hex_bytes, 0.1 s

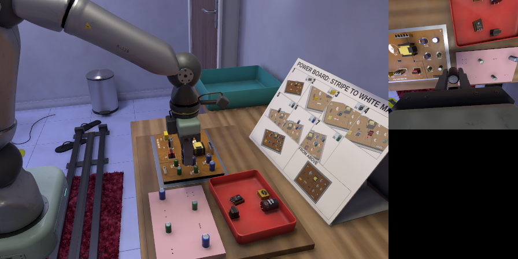R -24 444 648, 1 100 0, 21 0 -98, 24. Base. Camera 561, -1 49 87, 100 1 0

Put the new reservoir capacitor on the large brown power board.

8646DE800800800800CB4800800800
